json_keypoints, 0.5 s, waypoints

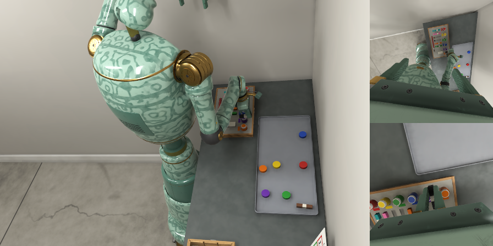R 290 -276 89, 8 -15 -98, -90 -43 -1, 13. L 345 -48 637, 0 0 -100, 0 -100 0, 110. Base. Camera -741 -918 1390, 48 51 -72, 53 -82 -23
{"right": {"points": [280.6, -257.0, 207.1, 305.0, -268.5, 89.1, 275.2, -282.6, 88.9]}, "left": {"points": [345.1, -47.7, 757.2, 345.1, -112.7, 637.2, 345.0, 17.3, 637.2]}, "base": [0.0, 0.0, 0.000]}

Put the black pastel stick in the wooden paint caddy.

{"right": {"points": [362.1, -139.6, 199.2, 384.0, -152.4, 81.1, 358.8, -163.6, 80.9]}, "left": {"points": [345.3, -47.4, 757.2, 345.2, -112.5, 637.2, 345.2, 17.5, 637.1]}, "base": [0.0, 0.1, 0.000]}
